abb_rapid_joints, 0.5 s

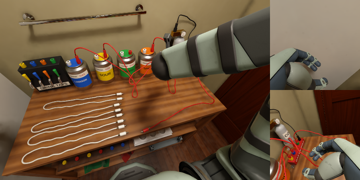R joints 168 5 22 130 55 -2 123, 491 -284 271, 85 0 -53, -17 -95 -27, 26, tips 13 20 104, 20 59 105, 6 59 105, -8 33 56. L joints 156 36 -11 121 37 42 92, 503 503 175, 91 7 -41, 15 -97 18, 27, tips 13 -20 104, 20 -59 105, 5 -59 106, -8 -34 55. Torso joints 594. Base. Head -16 50. Camera 127 -20 583, 62 -18 -77, -28 -96 0
T_ROB_R: MoveAbsJ [167.9,5.3,21.8,130.0,55.3,-2.1,123.1], vmax, fine, tool0;
T_ROB_R: g_MoveTo 26.3;
T_ROB_R: Set_thumb [12.5,19.9,104.4];
T_ROB_R: Set_index [19.7,58.6,105.2];
T_ROB_R: Set_middle [5.7,59.0,105.1];
T_ROB_R: Set_ring [-8.1,33.3,55.7];
T_ROB_L: MoveAbsJ [156.1,36.1,-10.7,121.2,37.0,42.1,91.8], vmax, fine, tool0;
T_ROB_L: g_MoveTo 26.8;
T_ROB_L: Set_thumb [12.8,-19.7,103.9];
T_ROB_L: Set_index [19.8,-59.0,105.1];
T_ROB_L: Set_middle [5.1,-59.2,105.7];
T_ROB_L: Set_ring [-8.1,-33.8,55.4];
Set_torso [593.9];
Set_base [0.0,0.0,0.0];
Set_head [-16.1,50.0];

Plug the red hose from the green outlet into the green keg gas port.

T_ROB_R: MoveAbsJ [168.4,2.1,29.9,118.9,61.0,-34.9,120.6], vmax, fine, tool0;
T_ROB_R: g_MoveTo 26.7;
T_ROB_R: Set_thumb [12.6,20.0,104.4];
T_ROB_R: Set_index [19.5,59.0,105.2];
T_ROB_R: Set_middle [5.4,59.8,105.4];
T_ROB_L: MoveAbsJ [156.0,36.2,-10.7,121.2,36.9,42.2,91.7], vmax, fine, tool0;
T_ROB_L: g_MoveTo 27.0;
T_ROB_L: Set_thumb [12.2,-18.7,103.7];
T_ROB_L: Set_index [19.8,-58.9,105.2];
T_ROB_L: Set_middle [5.6,-59.9,105.0];
T_ROB_L: Set_ring [-8.1,-33.8,55.5];
